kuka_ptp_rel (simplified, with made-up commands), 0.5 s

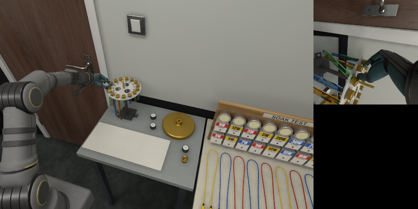R joints -23 38 -7 83 -75 33 41, 655 65 216, 27 -68 -68, 94 35 3, 11, tips 14 21 105, 13 56 106, 5 34 54. Torso joints 579. Base. Camera -36 -402 847, 69 21 -69, 30 -95 1

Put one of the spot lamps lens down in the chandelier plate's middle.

PTP_REL {A1 6.52, A2 -12.66, A3 -0.40, A4 10.16, A5 7.29, A6 -5.04, A7 2.13}
GRIP(11.9)
SET_thumb({thumb_x 0.5, thumb_y 4.3, thumb_z -1.0})
SET_middle({middle_x 0.0, middle_y 1.0, middle_z 6.0})
